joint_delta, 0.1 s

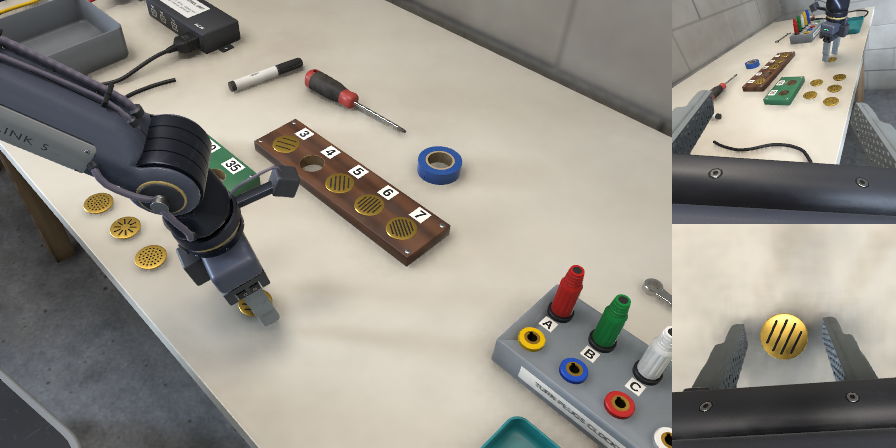R joints 5 23 -47 96 12 39 153, 405 -532 822, 23 -12 -97, -46 -89 0, 60. L joints 13 16 0 117 72 74 28, 421 88 1004, 20 -98 -7, -94 -17 -30, 110. Torso joints 389. Camera 107 -879 1398, 55 42 -72, 59 -81 -2

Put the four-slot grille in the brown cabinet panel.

R508507506500508492494500
